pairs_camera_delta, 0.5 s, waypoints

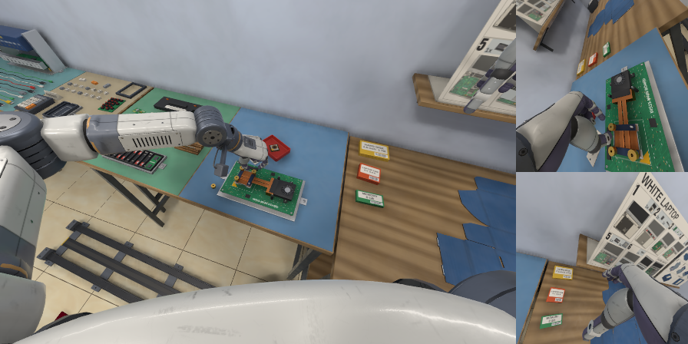R 416 -146 351, 0 59 81, 73 -55 40, 96, tips 15 -12 123, 21 106 124, 4 106 125, -13 107 122, -28 104 102. L -13 -17 607, -4 43 90, -99 9 -9, 13, tips 15 -27 124, 15 -67 125, 7 -43 74, -10 -41 66, -21 -39 60. Base. Head -5 54. Camera 564, 0 -59 -81

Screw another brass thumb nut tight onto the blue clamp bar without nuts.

R: position x=+0 y=+0 z=+0 | L: position x=+2 y=+3 z=+3 rotation rx=+26.0 ry=-19.6 rz=-12.6 grip=-1 thumb thumb_x=+0 thumb_y=+0 thumb_z=+0 index index_x=+0 index_y=+1 index_z=+0 middle middle_x=+0 middle_y=+0 middle_z=+0 ring ring_x=+0 ring_y=+0 ring_z=+0 little little_x=+1 little_y=+0 little_z=-1 | base forward=+0 left=+0 turn_left=+0.0
